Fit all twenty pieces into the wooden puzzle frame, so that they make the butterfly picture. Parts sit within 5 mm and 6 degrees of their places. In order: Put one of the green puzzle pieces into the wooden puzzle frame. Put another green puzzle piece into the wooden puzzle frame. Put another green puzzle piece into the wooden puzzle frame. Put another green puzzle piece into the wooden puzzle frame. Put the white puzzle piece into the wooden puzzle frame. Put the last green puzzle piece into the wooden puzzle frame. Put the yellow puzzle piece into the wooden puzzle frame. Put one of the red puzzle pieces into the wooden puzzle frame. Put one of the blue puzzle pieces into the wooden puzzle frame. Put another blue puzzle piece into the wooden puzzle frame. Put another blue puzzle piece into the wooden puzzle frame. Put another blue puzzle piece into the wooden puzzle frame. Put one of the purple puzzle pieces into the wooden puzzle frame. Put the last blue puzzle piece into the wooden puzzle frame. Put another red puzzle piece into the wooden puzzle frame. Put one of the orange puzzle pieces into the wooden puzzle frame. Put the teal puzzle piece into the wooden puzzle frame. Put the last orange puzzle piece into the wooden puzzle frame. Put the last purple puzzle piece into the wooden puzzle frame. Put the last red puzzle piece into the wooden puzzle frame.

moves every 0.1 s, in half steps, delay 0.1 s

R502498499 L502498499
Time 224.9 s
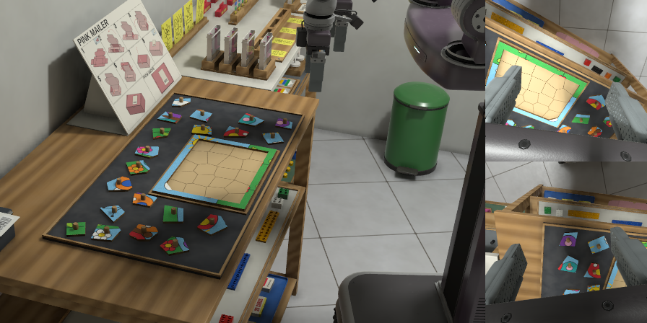C531 R569693738499600500500500400094e600574742 L546684653501600500500500400094e590573652

B502502498
B507509493
B514518487
B521527481
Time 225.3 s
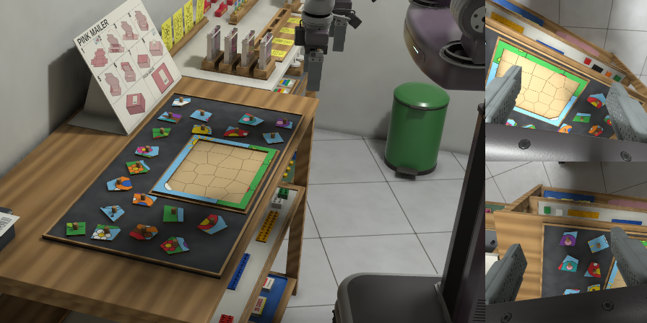C531 R568693737499600500498500400094e598574739 L543684653500600500498500400094e586573649

R495500491 B527534475
B532540470
B537544467
B540548465
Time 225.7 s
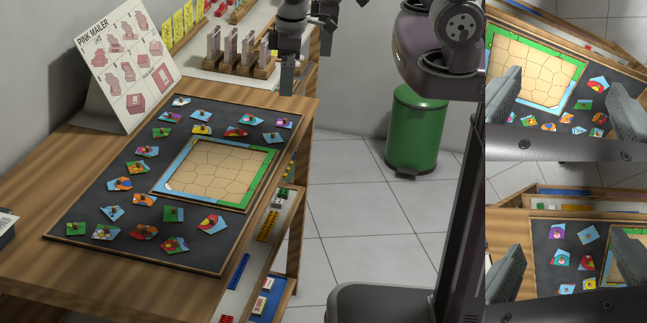C531 R557693726499600500490500401094e588574726 L525684644501600500489500401094e569573638

B542550462
L500500500 B542550461
B541550462
B539548464
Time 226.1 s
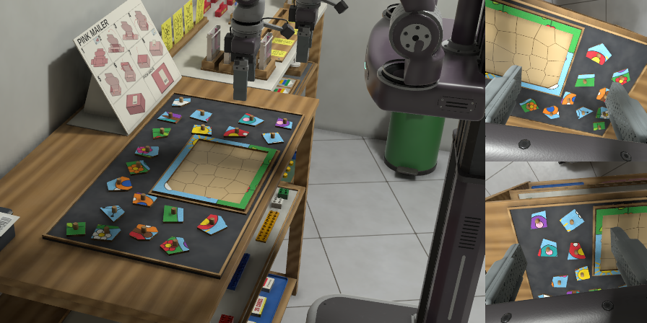C531 R542693715500600500478500402094e573574712 L501684637501600500478500402094e544573627

B536545467
B532539471
B526532476
B519524482
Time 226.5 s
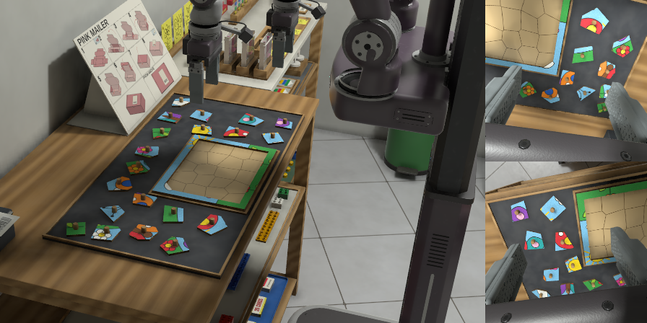C531 R529693706500600500470500405094e560573701 L481684633501600500469500405094e523573619

B512516488
B506507495
hold
hold
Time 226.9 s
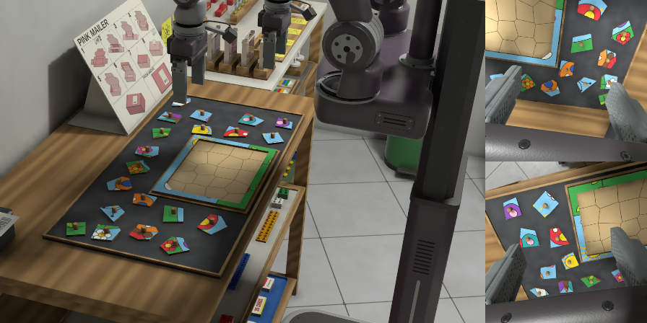C531 R526693705500600500467500405094e557573699 L477684633501600500467500406094e519573618

hold
hold
hold
hold
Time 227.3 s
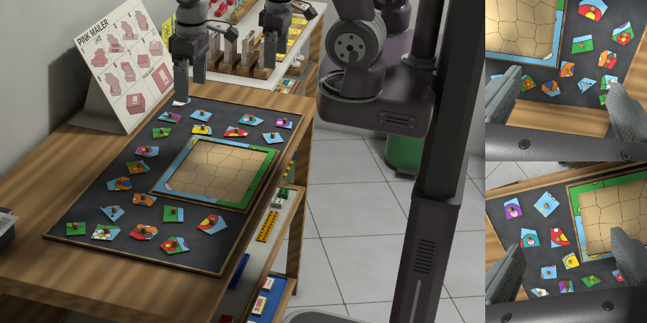C531 R526693705500600500468500405094e557574699 L477684633501600500467500406094e518573618

hold
hold
R502500499 L502500501
R502508499e498510501 L502508499e498510501
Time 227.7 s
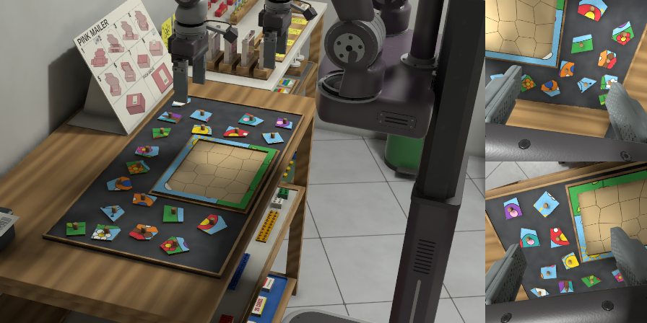C531 R526693705500600500468500405094e557574699 L477684633501600500467500406094e518573618

R502518499e500520500 L502518499e500520500
R502530499e502532499 L502528499e502532499
R502538499e500540500 L502538499e500540500
R502548499e494546502 L502548499e496546501
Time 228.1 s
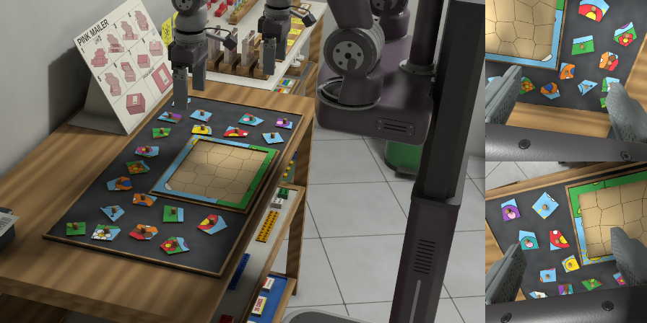C531 R526700705500600500468500405094e556580699 L477691633501600500467500406094e518579618

R502550499e492548502 L502548499e494546502
R502546499e494546502 L502546499e496544501
R502538499e502540499 L502540499e500542500
R502540499e502542499 L502540499e500542500
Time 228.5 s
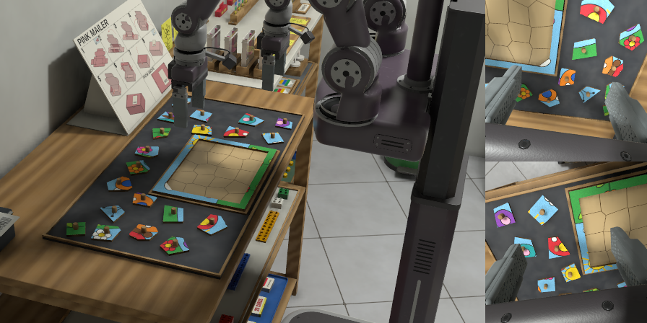C531 R526710705500600500468500405094e555590699 L477701633501600500467500406094e517589618

R502542499e500544500 L504542499e500544500
R502542499e500544500 L504542499e500544500
R502540499e500542500 L502540499e500542500
R502542499e498542501 L502540499e500542500
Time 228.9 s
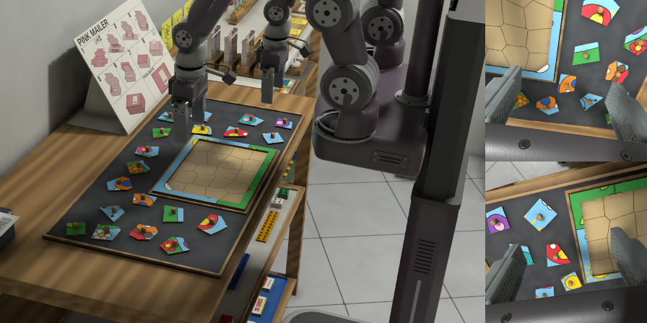C531 R526720705500600500468500405094e555600699 L477711633501600500467500406094e517599618

R502540499e500540500 L502538499e500542500
R502538499e502540499 L502538499e500542500
R502540499e502542499 L502540499e500542500
R502538499e500540500 L502538499e500542500
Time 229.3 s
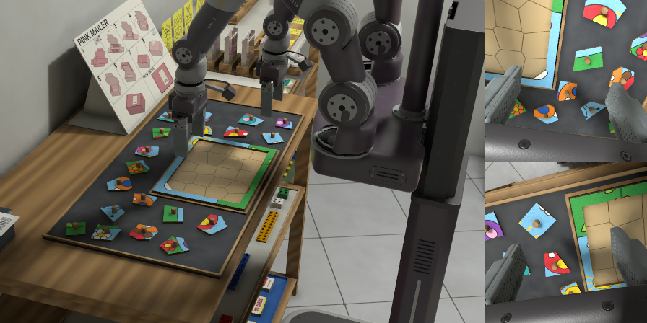C531 R526729705500600500468500405094e555609699 L477720633501600500467500406094e517608618

R502538499e500540500 L502540499e500542500
R502540499e500542500 L502540499e500542500
R502536499e504540499 L502536499e502540499
R502528499e510536499 L502528499e506536498
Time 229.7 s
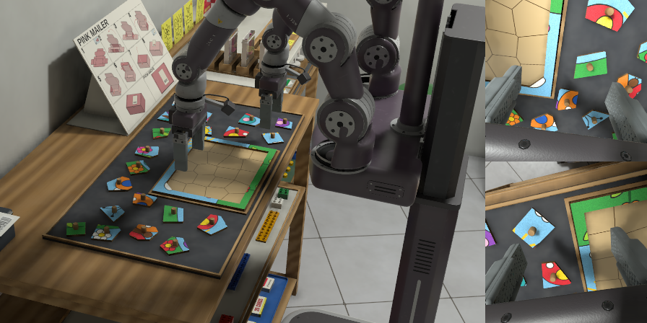C531 R526738705500600500468500405094e556618699 L477729633501600500467500406094e517617618

R502518499e508524500 L502516499e506526498
L502506499
hold
hold
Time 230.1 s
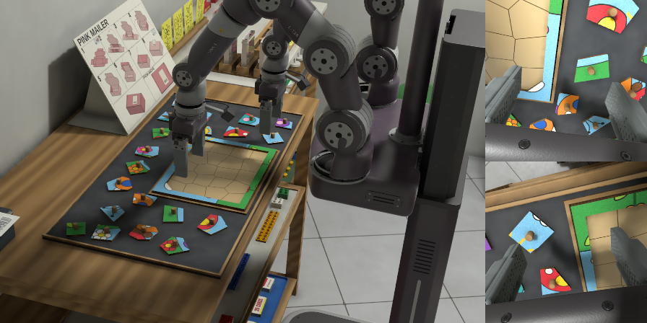C531 R526740705499600500468500405094e557620699 L477731633501600500467500406094e518620618

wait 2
R502500499 L502500499
hold
R502502499e488498503 Le490496503
Re480494503 L502500499e485490504
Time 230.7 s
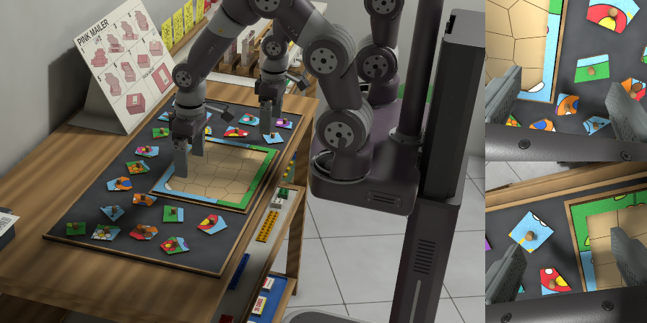C531 R526740705500600500468500405094e556620699 L477731633501600500467500406094e518620618

Re476490505 Le481486507
Re474490505 L502502499e479486508
Re472488506 Le479486508
Re472490506 Le479486508
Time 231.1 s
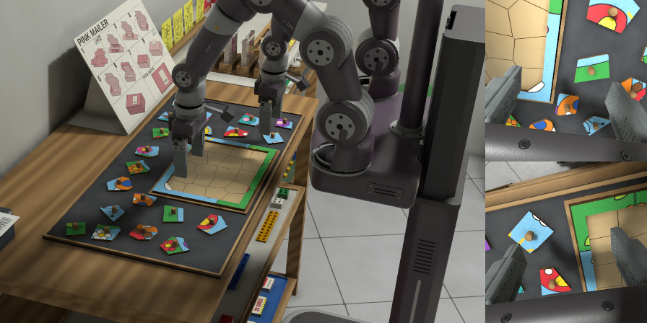C531 R526741705500600500468500405094e550618700 L477732633501600500467500406094e513616619

R502498501e474490505 Le481486507
Re478492504 L502498499e481488507
R502498499e480494503 Le483488507
Re480492502 Le485490506
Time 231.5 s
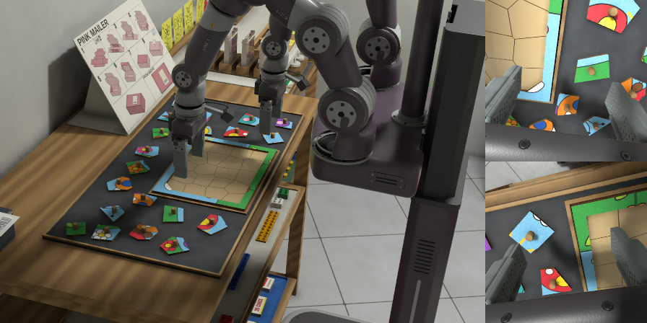C531 R526741706500600500468500405094e545616701 L477731633501600500467500406094e509613621

Re482494503 L502498499e485490506
R500496500e488494501 Le489492505
hold
hold
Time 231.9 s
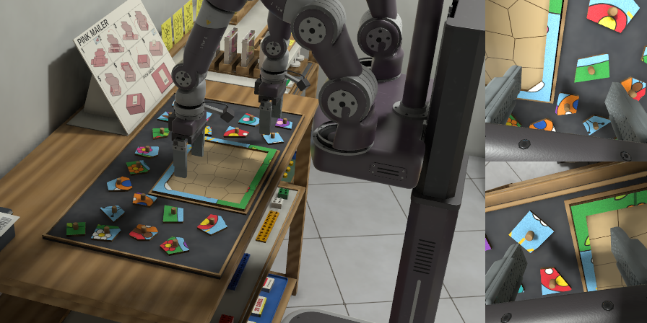C531 R526740705500600500468500405094e543615702 L477731633501600500467500406094e507612622

hold
hold
hold
R472498487501502502460 L499502496500518500460
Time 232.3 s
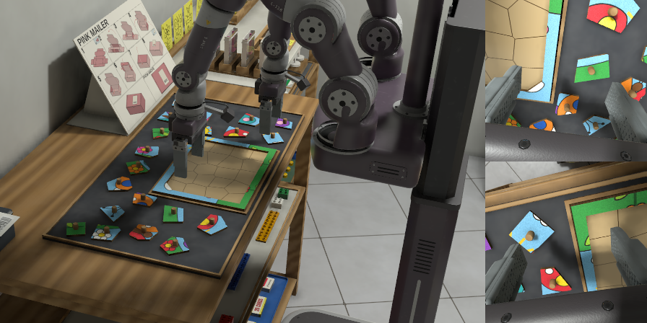C531 R526740705500600500468500405094e543615702 L477731633501600500467500406094e507612622

R439498475501506504460 L496508493500540500460
R414498466502508506460 L493512490500554500460
R398498460502510508467 L493514490500564500500
R393498457502510508500 L493516490500566500500
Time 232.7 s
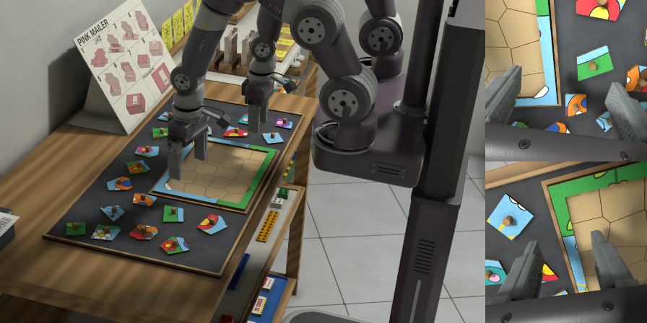C531 R511740700497600501463500407038e537618696 L476733632501600500439500421089e505614621

R392498455502510508500 L492516488501568502460
R393500457503510510500 L492514488501568502474
R393502457503510510500 L493516490498568501500
R390504456503508510500 L493518490498568501500
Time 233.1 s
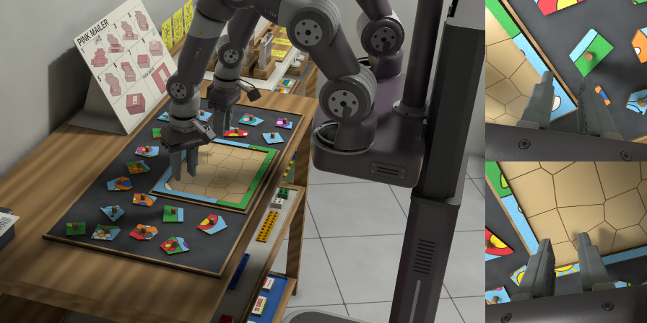C531 R487740691492600505456501410028e528626689 L474737629501600500408501461028e502617620

R390506456503508510500 L491518490501570502500
R391506458503510510500 L493518490501570502500
R391508458503510510500 L492516488500568500500
R398510460504510507500 L493516490500564500500
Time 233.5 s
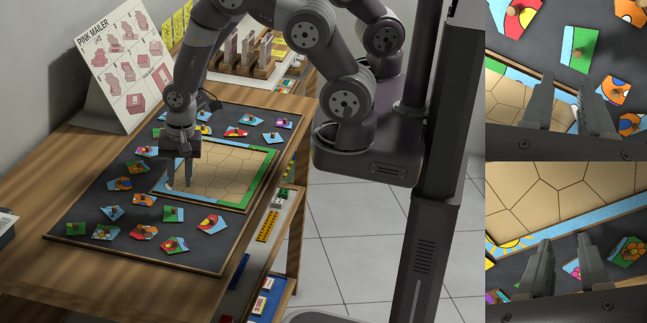C531 R463742682487599508450500414028e519639683 L471742627500600500401500512028e499621619

R402510463504508507500 L493516491500560500500
R419508469502506508500 L496514493500550500500
R442506477502504508500 L498508494501538502500
R470502488 L501502498499520502500
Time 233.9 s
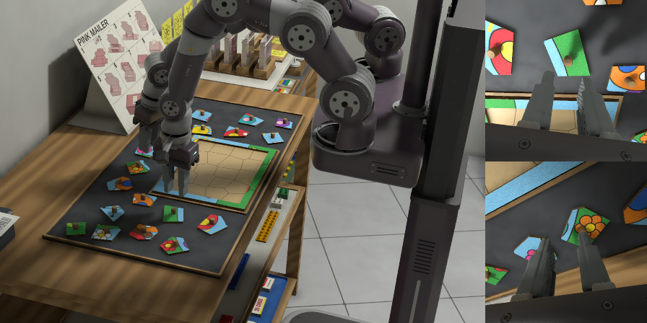C531 R443744675484598512445501417028e513656678 L469746625501600500414500551028e497624618

R491498498499502502500 L502498499498506501500
hold
hold
hold
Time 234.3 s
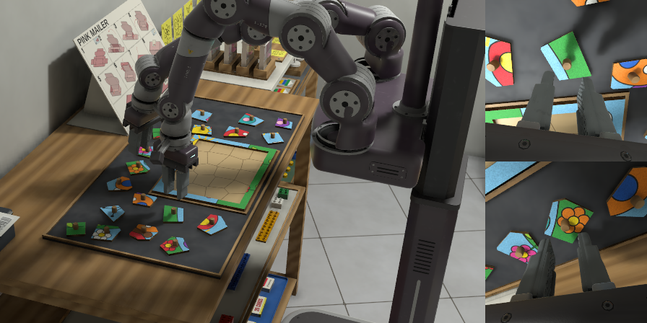C531 R441745674483598512444500417028e512658678 L469746625500600500417500556028e497624618

hold
R505498503
R505496503 L505496503
hold
hold
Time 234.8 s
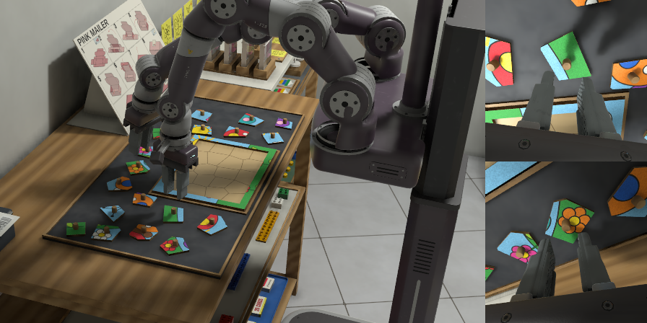C531 R441744674483598512444500417028e512658678 L470746625500600500417500556028e497624618

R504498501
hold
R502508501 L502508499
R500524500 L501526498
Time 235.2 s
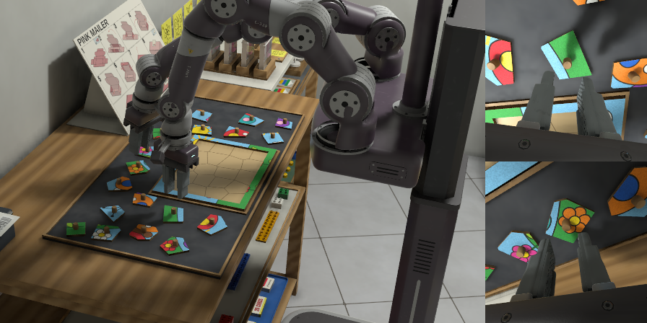C531 R441745674483598512444500417028e512658678 L470746625500600500417500556028e496624618

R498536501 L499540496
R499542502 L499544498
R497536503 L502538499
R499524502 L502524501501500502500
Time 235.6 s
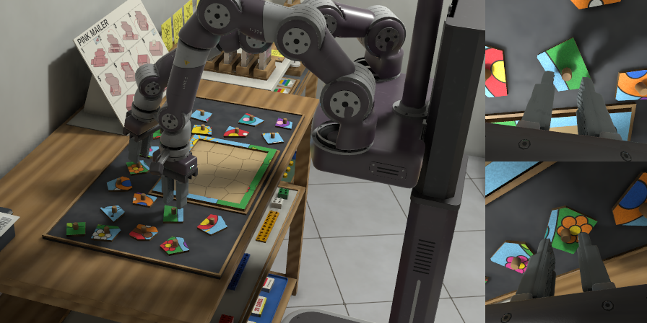C531 R440753675483598512444500417028e512667679 L469755624501600500417501556028e493631618

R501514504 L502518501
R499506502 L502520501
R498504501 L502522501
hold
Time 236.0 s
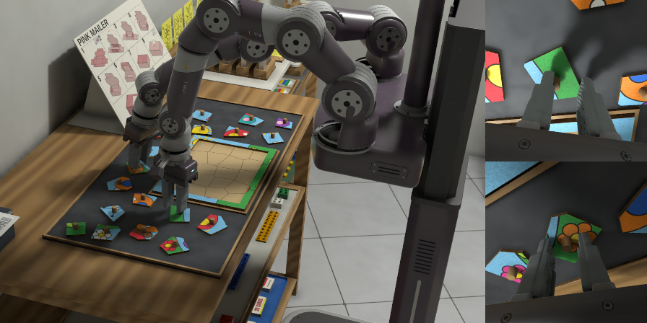C531 R440756675483598512444500417028e511670679 L469755624500600500417500556029e492632618

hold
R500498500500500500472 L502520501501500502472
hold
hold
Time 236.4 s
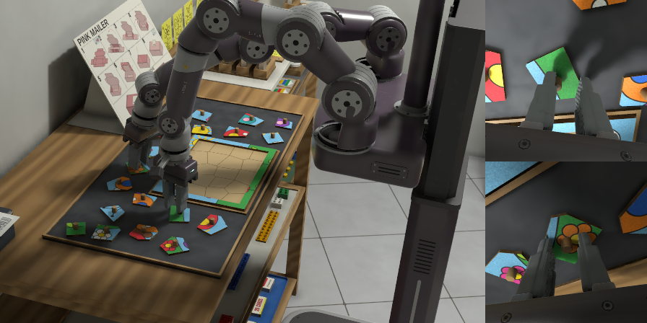C531 R440756675483598512444500417012e511670679 L470755624501600499417501556000e492632618

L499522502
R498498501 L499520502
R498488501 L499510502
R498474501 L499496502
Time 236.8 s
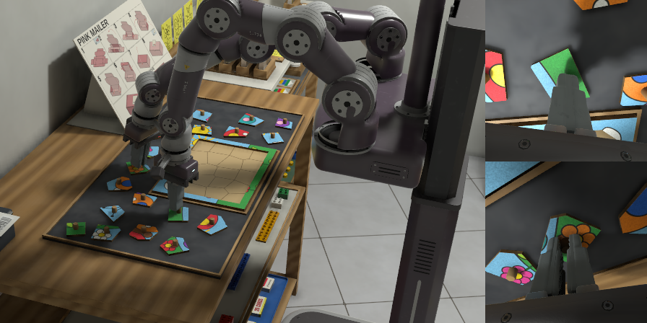C531 R440755675483598512444500417010e511669679 L470755624501600499417501556000e492632618

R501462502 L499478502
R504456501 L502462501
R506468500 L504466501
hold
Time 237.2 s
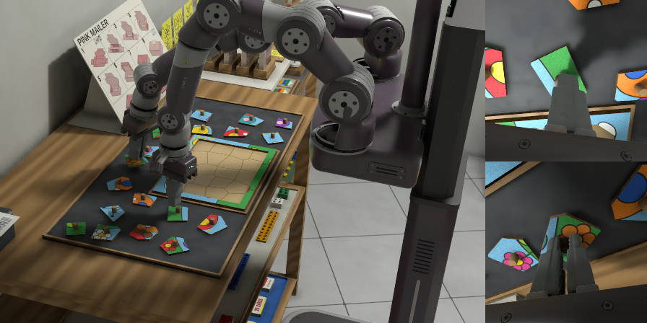C531 R439748675483598512444500417010e512662679 L469750624500600500417500556000e495627618

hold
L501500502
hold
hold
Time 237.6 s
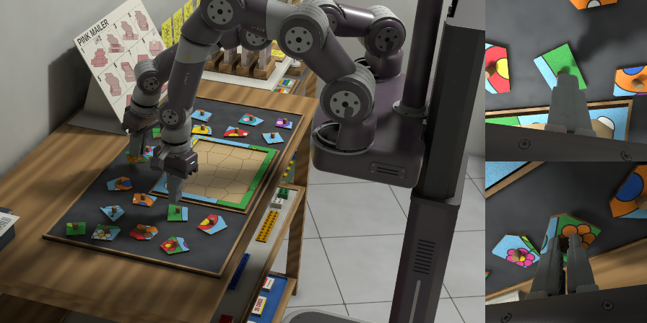C531 R440748675483598512444500417010e512662679 L469750624500600500417500556000e495627618

R530494504501474502500 L504496501500500500528
R558494507501444502500
R581490509500424500500 L505494503
R594492511499412498500 L505492505
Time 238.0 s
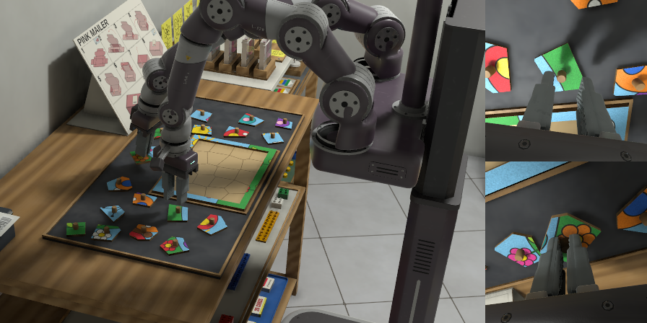C531 R447747675479598507468500405010e516647681 L470749624500600500417500556028e495626618

R599492512499406498500 L505492505
R599494512499404498500 L505494503
R596498511499406498500 L505494503
R596500511499404498500 L505494503
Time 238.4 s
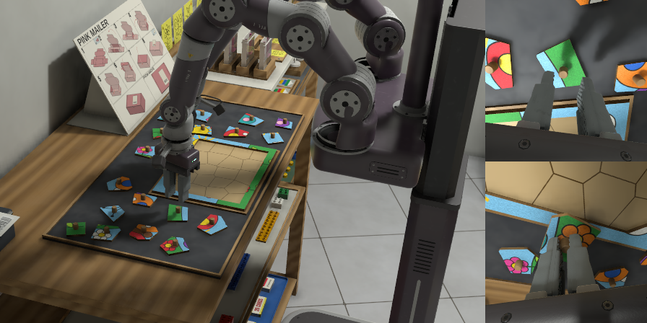C531 R468746677479598492537501407010e524634686 L470748625500600500417500556028e496625618

R596500511499404498500 L505494503
R596500509499404498500 L507494502
R598502508499402498500 L505494503
R596506509499406498500 L505496503
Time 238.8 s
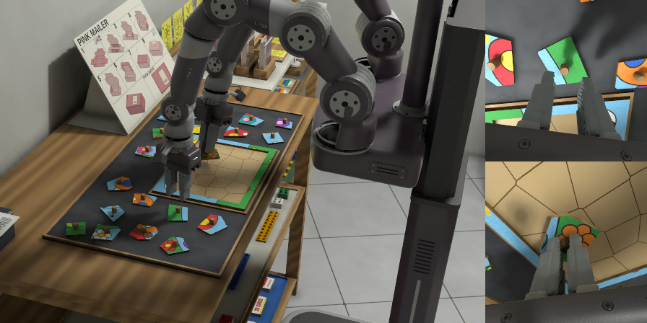C531 R489746679490598482589501455010e533630691 L471747625500600500417500556028e497624619

R594506509499408498500 L505496503
R587506507499412498500 L505494503
R572506505499428498500 L505494503
R553506504500448500500 L504494501
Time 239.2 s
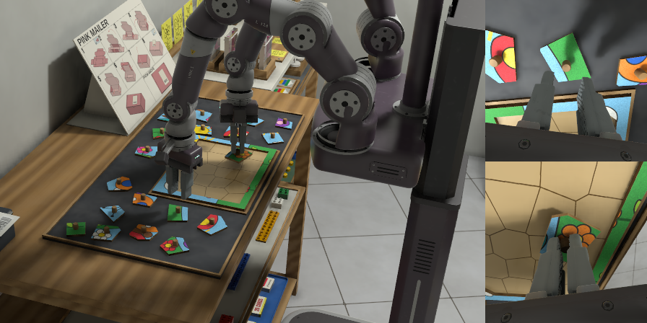C531 R508748680504598480598500520010e538630692 L472746626500600500417500556028e497624619

R530518502500472500500 L502496501
R511530501 L502498501
R502522501 L502498501
hold
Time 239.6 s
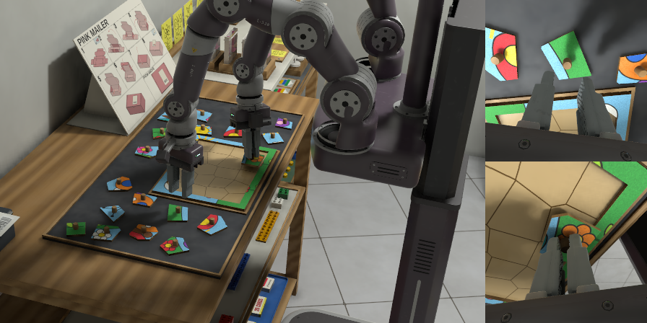C531 R514753681508598481593500537010e538633692 L472746626500600500417500556028e498623619

R500498500
hold
hold
hold
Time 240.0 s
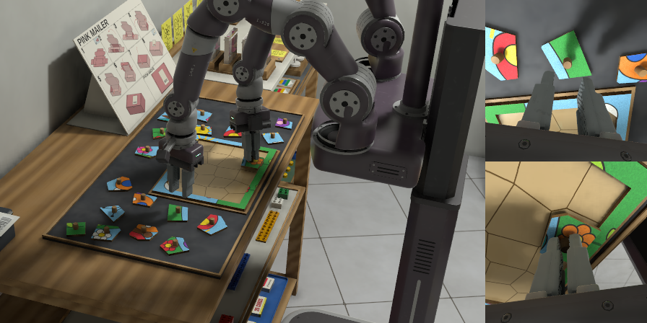C531 R513753681507598481593500537010e538633692 L472746626500600500417500556028e498623619

R500498500
R499498498
hold
hold
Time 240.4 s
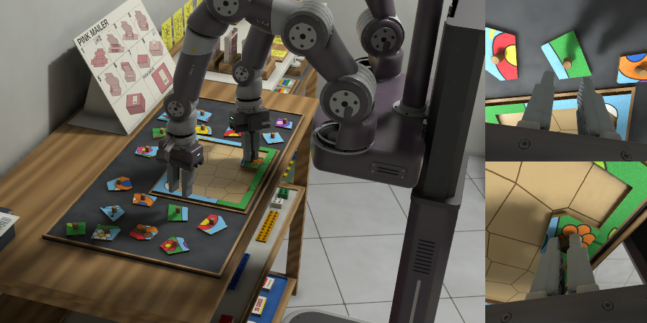C531 R513753680507598481593500537010e538633692 L472746626500600500417500556028e498623619

hold
R501498502500498500500 L501512498
L499524496
R501504502500498500500 L499528496
R502508501 L499528498
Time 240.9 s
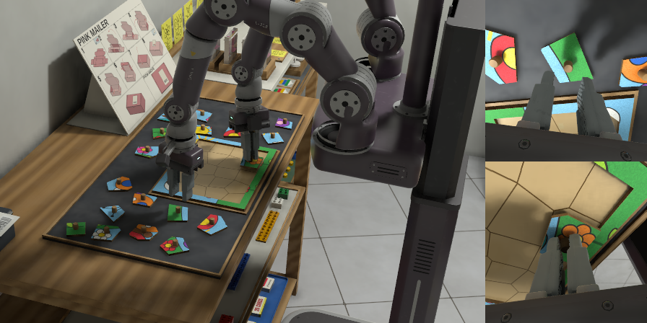C531 R513753681507598481593500538010e537633692 L472749625500600500417500556028e496627619

R504506501 L502530499
R504502501 L502530499
R504502499 L502524499
R504500499 L502514501
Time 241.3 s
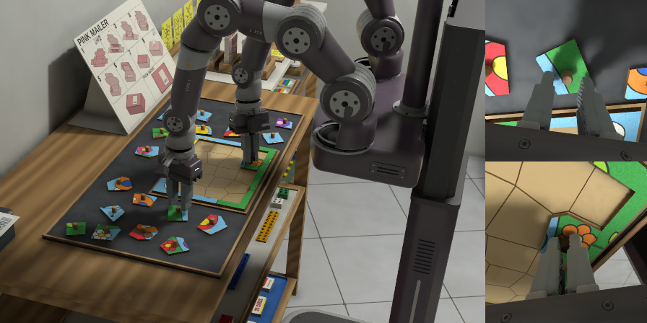C531 R513754681508598481592500538010e537634692 L472756625500600500417500556028e493632620

R504500499 L502506501
L502504499
hold
hold
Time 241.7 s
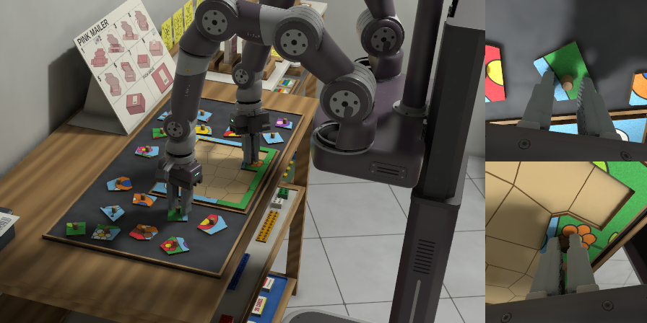C531 R513754681508598481592500538010e537634692 L472758625500600500417500556028e492634620

R502500499500500500510 L502496501500500500472
hold
L502498499
R502498501
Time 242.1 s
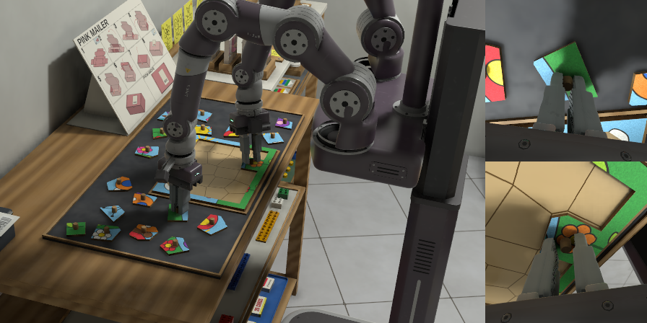C531 R513755680508598481592500538020e537635692 L472758625500600500417500556011e492634620

R502496501 L502496499
R502490499 L502486501
R502480499 L502472501
R502470501 L502462499
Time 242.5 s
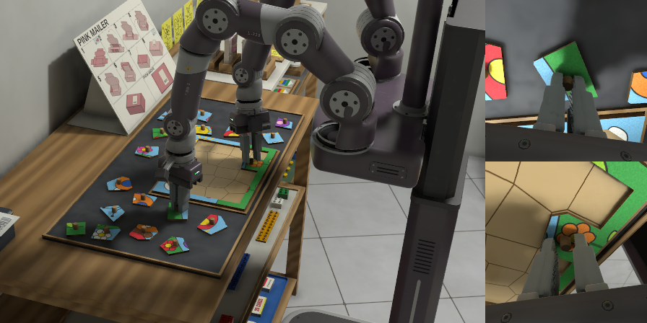C531 R514753680508598481593500538020e538633692 L472755625500600500417500556011e494631620

R502466501 L502458499
R502478499 L502472499
R502492499
hold
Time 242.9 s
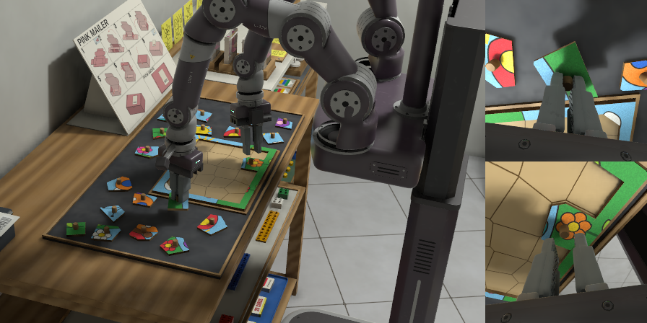C531 R514748681508598481593500538020e540629692 L472749625500600500417500556011e496627619

hold
R484496511500526500508 L514496513501474502500
R465494522502556501500 L526494528502448501500
R451492534504578501500 L536494540502428499500
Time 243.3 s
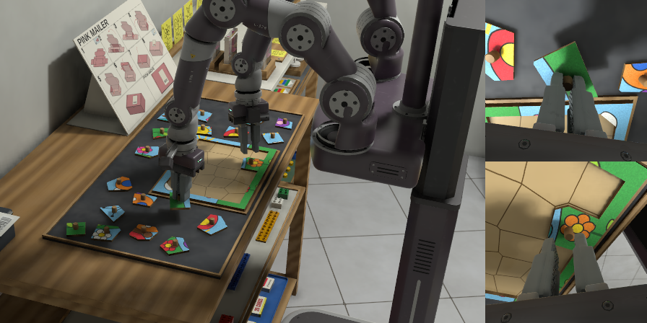C531 R510747683504598481598500519028e539629694 L474749628499600500408499539011e497626621

R444490538504590501500 L541494545501414498500
R440490539504596499500 L542494546502408499500
R437490540504598499500 L544496546502406499500
R438492540504596499500 L544496546501408498500
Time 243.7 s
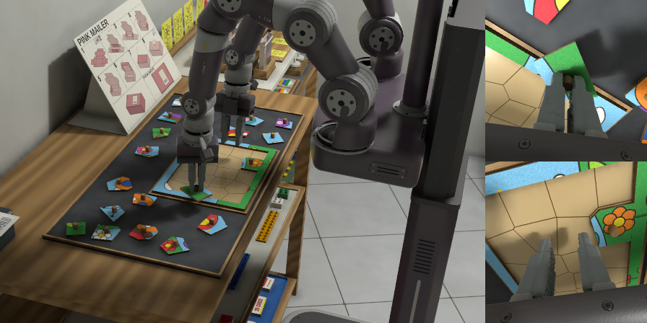C531 R497746692492599485587499450028e535628697 L483748637499600500404499473011e502624629

R438492540506596498500 L544496546501408498500
R440494539503596497500 L544498546502408499500
R438494540503598497500 L544500546502406499500
R438496540503598497500 L544500546501408498500
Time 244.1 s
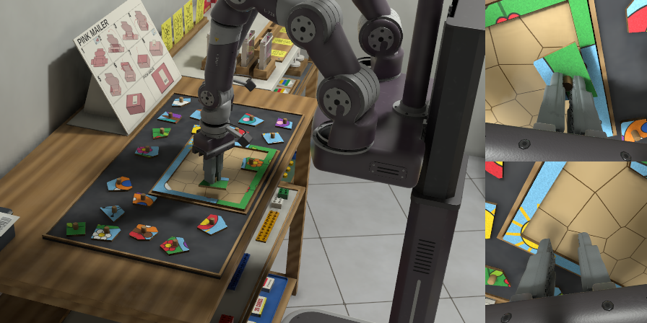C531 R483745701487599495532499405028e528629700 L493748647499600500443500418011e507623637

R438496540501600498500 L544500548501406498500
R440498539501598496500 L542502546502408499500
R438498540501598496500 L542502546502408499500
R438498540499598498500 L541504545501412498500
